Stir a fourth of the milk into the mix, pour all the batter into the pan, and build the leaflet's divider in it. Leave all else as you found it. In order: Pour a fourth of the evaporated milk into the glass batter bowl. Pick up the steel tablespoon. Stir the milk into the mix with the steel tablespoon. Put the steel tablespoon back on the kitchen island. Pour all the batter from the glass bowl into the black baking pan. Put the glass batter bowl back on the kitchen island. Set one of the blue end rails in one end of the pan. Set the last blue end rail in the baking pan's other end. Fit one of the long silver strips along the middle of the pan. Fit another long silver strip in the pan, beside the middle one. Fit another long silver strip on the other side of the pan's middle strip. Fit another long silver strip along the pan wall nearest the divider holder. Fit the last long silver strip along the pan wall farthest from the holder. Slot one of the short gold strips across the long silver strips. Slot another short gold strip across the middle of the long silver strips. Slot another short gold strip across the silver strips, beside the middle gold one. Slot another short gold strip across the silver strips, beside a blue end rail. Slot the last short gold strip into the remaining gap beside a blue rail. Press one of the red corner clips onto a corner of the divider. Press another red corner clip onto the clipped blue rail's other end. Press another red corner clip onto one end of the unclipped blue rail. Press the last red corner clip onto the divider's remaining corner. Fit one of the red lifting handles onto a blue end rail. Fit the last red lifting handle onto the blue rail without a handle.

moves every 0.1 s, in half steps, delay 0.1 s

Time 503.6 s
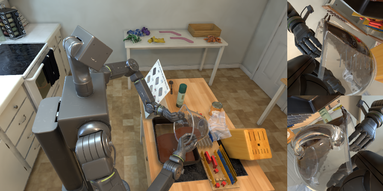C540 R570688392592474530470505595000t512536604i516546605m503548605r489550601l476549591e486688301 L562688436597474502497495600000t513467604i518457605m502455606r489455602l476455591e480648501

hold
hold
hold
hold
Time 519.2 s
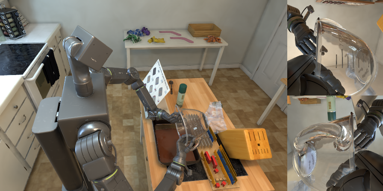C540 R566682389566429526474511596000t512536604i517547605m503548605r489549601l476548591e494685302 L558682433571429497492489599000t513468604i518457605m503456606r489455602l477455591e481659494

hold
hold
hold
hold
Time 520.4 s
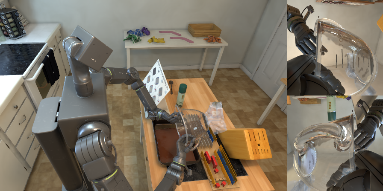C540 R566682389566429526474511596000t512536604i517547605m503548605r489549601l476548591e494685302 L558682433571429497492489599000t513467604i518457605m503456606r491455602l476454591e481659494

hold
hold
Rl502496499
hold
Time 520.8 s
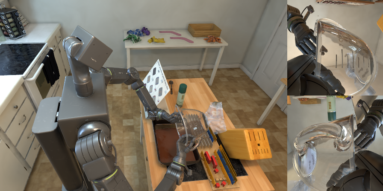C540 R566682389566429526474511596000t512536604i517547605m503548605r489549601l476548591e494685302 L558682433571429497492489599000t513467604i518457605m502456606r490455601l477455591e481659494

hold
hold
hold
hold
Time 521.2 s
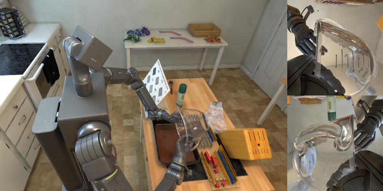C540 R566682389566429526474511596000t512536604i517547605m503548605r489549601l477548591e494685302 L558682433571429497492489599000t513467604i518457605m502456606r489455601l477455591e481659494

hold
Li498519490r501507496
hold
hold
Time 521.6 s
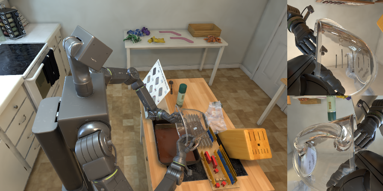C540 R566682389566429526474511596000t512536604i517547605m503548605r489549601l477548591e494685302 L558682433571429497492489599000t513467604i518457605m502456606r489455601l477455591e481659494

hold
hold
hold
hold
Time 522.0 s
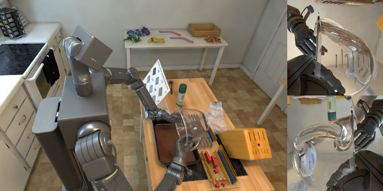C540 R566682389566429526474511596000t512536604i517547605m503548605r489549601l477548591e494685302 L558682433571429497492489599000t513467604i518457605m502456606r489455601l477455591e481659494

hold
hold
hold
hold
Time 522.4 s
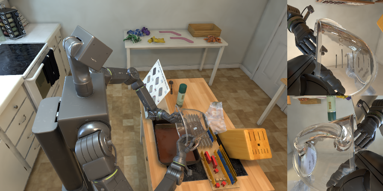C540 R566682389566429526474511596000t512536604i517547605m503548605r489549601l477548591e494685302 L558682433571429497492489599000t513467604i518457605m502456606r489455601l477455591e481659494

hold
hold
Lt502465478i498518490r501506497l499501500
hold
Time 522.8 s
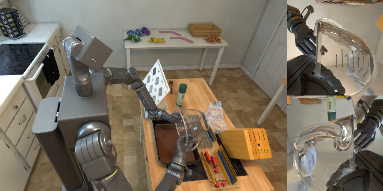C540 R566682389566429526474511596000t512536604i517547605m503548605r489549601l477548591e494685302 L558682433571429497492489599000t513467604i518457605m502456606r489455601l477455591e481659494

hold
Li498519490l500502499
hold
hold
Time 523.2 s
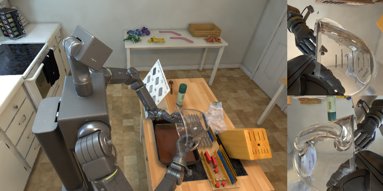C540 R566682389566429526474511596000t512536604i517547605m503548605r489549601l477548591e494685302 L558682433571429497492489599000t513467604i518457605m502456606r489455601l476455591e481659494

hold
hold
hold
hold
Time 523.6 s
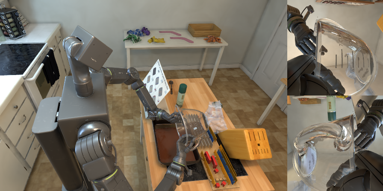C540 R566682389566429526474511596000t512536604i517547605m503548605r489549601l477548591e494685302 L558682433571429498492489599000t513467604i518457605m502456606r489455601l476455591e481659494

Ll501502500
hold
hold
hold
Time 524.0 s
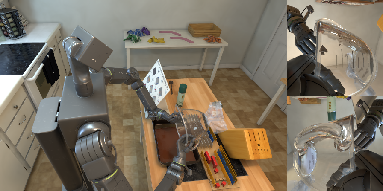C540 R566682389566429526474511596000t512536604i517547605m503548605r489549601l477548591e494685302 L558682433571429498492489599000t513467604i518457605m502456606r489455601l476455592e481659494

hold
hold
hold
Rr500498500l500497499 Lr501505497l501503499
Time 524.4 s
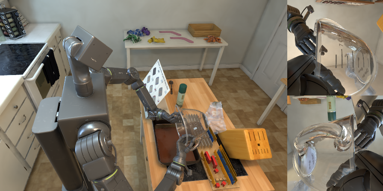C540 R566682389566429526474511596000t512536604i517547605m503548605r489549601l476548591e494685302 L558682433571429498492489599000t513467604i518457605m502456606r489455601l476455592e481659494

hold
hold
Rr501497499l501496499
hold
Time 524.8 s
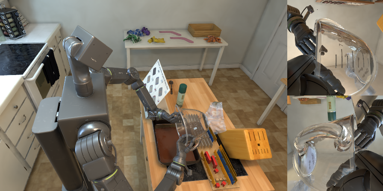C540 R566682389566429526474511596000t512536604i517547605m503548605r488550602l476548592e494685302 L558682433571429498492489599000t513467604i518457605m502456606r490455601l476455592e481659494

hold
hold
Lm502512493r500504498l502503499
hold
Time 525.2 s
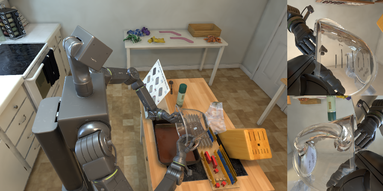C540 R566682389566429526474511596000t512536604i517547605m503548605r489549602l476548592e494685302 L558682433571429498492489599000t513467604i518457605m502456606r490455601l476455592e481659494

hold
hold
Lm497513492
hold
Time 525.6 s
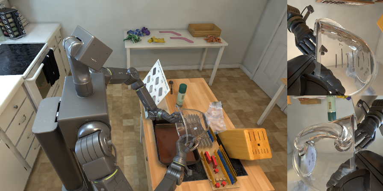C540 R566682389566429526474511596000t512536604i517547605m503548605r489549602l476548592e494685302 L558682433571429498492489599000t513467604i518457605m507456605r489455601l477456592e481659494

hold
hold
Rr500496499l502495498
hold
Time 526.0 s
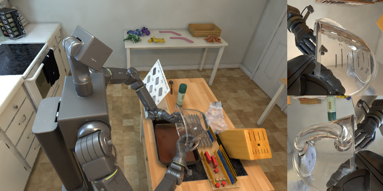C540 R566682389566429526474511596000t512536604i517547605m503548605r489549602l476548592e494685302 L558682433571429498492489599000t513467604i518457605m506456605r489455601l477456592e481659494

hold
hold
hold
hold
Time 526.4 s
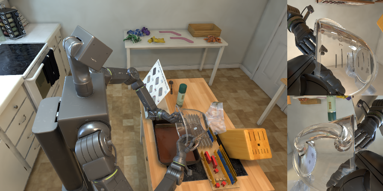C540 R566682389566429526474511596000t512536604i517546605m503548605r489549602l476548591e494685302 L558682433571429498492489599000t513467604i518457605m506456605r489455601l477456592e481659494

Lr501503499l502503499
hold
hold
hold
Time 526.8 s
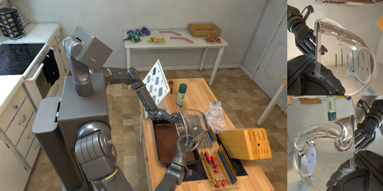C540 R566682389566430526474511596000t512536604i517546605m503548605r489549602l476548591e494685302 L558682433571429498492489599000t513467604i518457605m506456605r489455601l477455592e481659494

hold
hold
hold
hold
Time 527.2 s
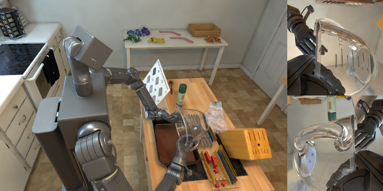C540 R566682389566430526474511596000t512536604i517546605m503548605r489549602l476548591e494685302 L558682433571429498492489599000t513467604i518457605m506456605r490455601l477455592e481659494

hold
hold
Lt502465478m499514491r501504498l502503498
hold
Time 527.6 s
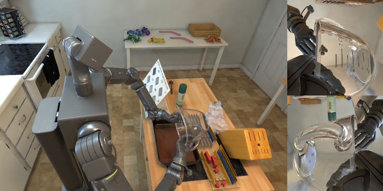C540 R566682389566430526474511596000t512536604i517546605m503548605r489549602l476548591e494685302 L558682433571429498492489599000t513467604i518457605m506456605r490455601l477455592e481659494

Lm499513492
Lt503465478m501511494l502502499
hold
Rm501484490r501495498l502496499
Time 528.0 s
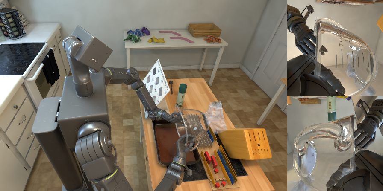C540 R566682389566429526474511596000t512536604i517546605m503548605r489549602l476548591e494685302 L558682433571429498492489599000t513467604i518457605m504456605r490455601l478455591e481659494

hold
Lr500503499l500501499
Rm499486492
hold
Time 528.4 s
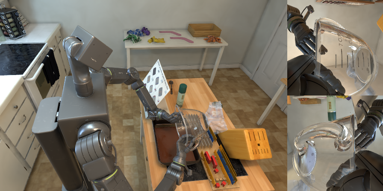C540 R566682389566429526474511596000t512536604i517546605m506548605r489549602l477548592e494685302 L558682433571429498492489599000t513467604i518457605m503456606r490455601l478455591e481659494

hold
hold
hold
hold
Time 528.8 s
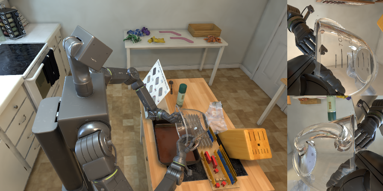C540 R566682389566429526474511596000t512536604i517547605m504548605r489549602l477548592e494685302 L558682433571429498492489599000t513467604i518457605m503455606r490454601l478455591e481659494

hold
hold
hold
hold
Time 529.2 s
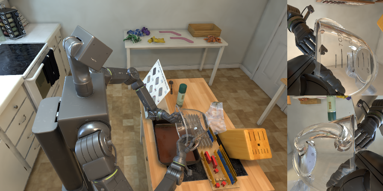C540 R566682389566429526474511596000t512536604i517547605m504548605r489549602l477548592e494685302 L558682433571429498492489599000t513467604i518457605m503455606r490454601l478455591e481659494

hold
R494490498499498507500e505492491 L494490501498500509500
R491486498498500519500e504484478 L494486501495500519500
R490482497498500526500e506476469 L493482499495500526500m501512493l499501500
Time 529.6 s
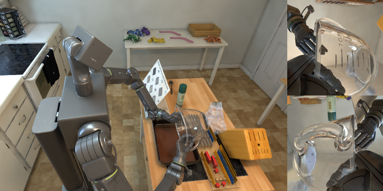C540 R566682389567430526474511596000t512536604i517547605m504548605r489549602l477548592e494685302 L558682433572430498493489599000t513467604i518456605m503455606r490454601l478455591e481659494

R490482497498500529500t501533479m500485492e504476468 L493482499494502528500
R491482498497500530500e501480473 L494482501492502529500
R494484498497500530500e494486478 L497482500494502531500
R494482498495500529500m498486492e491492483 L497482500494502531500
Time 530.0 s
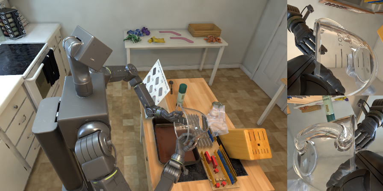C540 R565681389578444527473509596000t513536604i517546605m506548605r489549602l477548592e493682296 L558681433583444499495491599000t513467604i518456605m503455606r490454601l477455591e478655499

R494480498496498528500e488496486 L497480500495502529500
R494478498498498529500e486500489 L499480502494500528500
R497476498497500530500m496488493r501495498e484506495 L499476502494500528500
R497474498496500532500e478514503 L499474502493500532500m501513493l500502499
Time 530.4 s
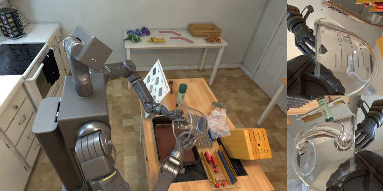C540 R565679389587460528472507596000t513536604i517546605m508547605r489549602l477548592e491681294 L558679433592460500497493600000t513467604i518456605m503455606r490454601l477455591e475650503

R496470499494500534500 L499472502492500534500
R496466499496498535500m498486493r500494497 L500470500492500537500
R497464498496498538500 L502468501492502537500
R500464497496498538500 L503466500492502537500
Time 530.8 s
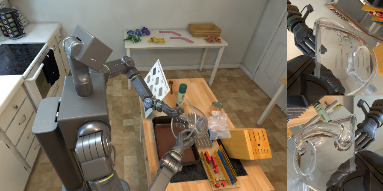C540 R566676389593480529471504596000t513536604i517547605m506548605r489549602l477548592e484686297 L559676434598480502497497600000t513467604i518456605m502455606r490454601l477455591e473645506

R501466496495500539500 L504466498491500538500
R504466495495500539500 L506464499491500538500
R506466495495502539500 L507466498492500539500
R506466495495500539500 L508466499492500539500
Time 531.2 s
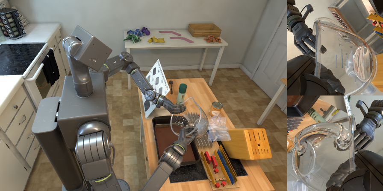C540 R567672389595503530470501595000t513536604i517546605m508547605r488548601l477548592e481694308 L560672434600504502498501600000t513467604i518456605m502455606r490454601l477455591e471638508

R508466496497500540500 L508466499492500539500
R506464495497500540500t501534479m497486492r501495498l502496498e567476511 L507466501491500538500
R505464496495500539500e571468507 L506466499491500538500
R505464496495500539500e572464508 L506464499492498539500
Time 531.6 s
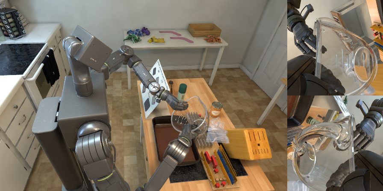C540 R569668389592527529470498595000t513536604i517546605m506548605r488549601l477548592e489693313 L562668433596527501498504600000t513467604i518456605m502455606r490454601l477455591e474627508

R505464496495500539500t502534478m504486492l501497499e570462511 L506464499492498539500
R505464496497500540500e572454505 L504464501492498539500
R505466496495500542500e572444495 L504466501492498539500
R505466496494500541500e570438488 L506468502492498539500
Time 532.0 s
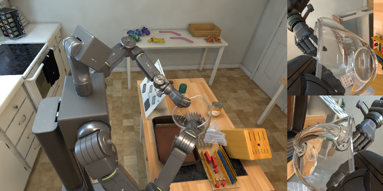C540 R570663389583549528471495596000t512535604i517546605m500547605r488548601l477548591e501686314 L563664433587549499497508600000t513467604i518456605m502455606r490454601l477455591e477612505

R507470498494502541500e565434485 L507472501492498539500
R508472496495502539500l500498499e559432485 L509474502491498541500
R508476496496502538500e551436489 L507476501492498539500
R505480496498502526500e535456494 L504482501495498526500
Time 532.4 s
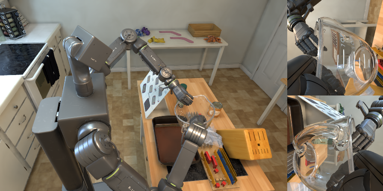C540 R571660389568569525473493596000t512536604i517546605m500547605r488548601l477548591e513675312 L564661433573568496495511599000t513467604i518457605m502455606r490454601l477455591e479599498

R501486496499502514500e518476496 L500488500497498513500
hold
hold
Rt501534478m504485491l499498499
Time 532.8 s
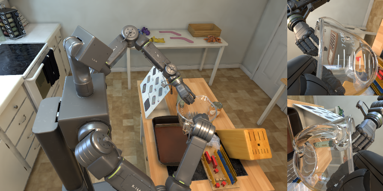C540 R572659389559577523474491596000t512536604i517546605m500548605r488548601l477548591e517670311 L565660433564577495493513599000t513467604i518457605m502455606r490454601l477455591e481594494

hold
hold
hold
L496496502
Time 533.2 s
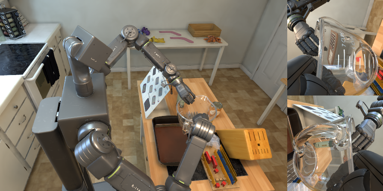C540 R572658389559577523474491596000t512536604i517547605m502547605r488549601l476548591e517669311 L565659433564577495493513599000t513467604i518457605m502455606r490454601l477455591e481594494

Lm502513492r500503499l499501500
hold
hold
hold
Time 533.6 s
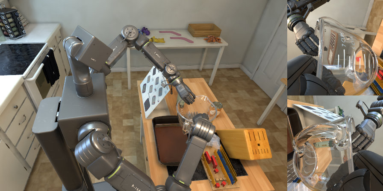C540 R572658389559577523474491596000t512536604i517547605m502547605r488549601l476548591e517669311 L565659433564577495493513599000t513467604i518457605m503455606r489454601l477454591e481594494

hold
hold
hold
hold
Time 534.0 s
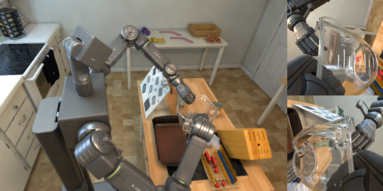C540 R572658389559577523474491596000t512536604i517547605m502547605r488549601l476548591e517669311 L565659433564577495493513599000t513467604i518457605m503455606r489454602l477454591e481594494

hold
hold
hold
B500501499
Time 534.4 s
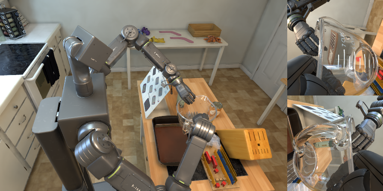C540 R572658389559577523474491596000t512536604i517547605m502547605r488549601l476548591e517669311 L565659433564577495493513599000t513467604i518457605m503455606r489454602l477454591e481594494

B498504493
B495509484
B492515473
B490521463
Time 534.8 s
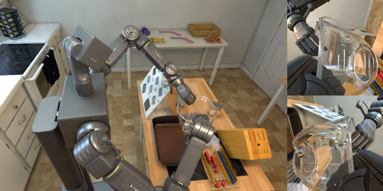C540 R572659387560577522476491597000t512536604i517547605m502547605r488549601l476548591e514669311 L566660431564577493495513599000t513467604i518457605m503455606r489454602l477454591e482594495

B488526453
Li498520489m501514491 B485530445
B483535438
B482539432
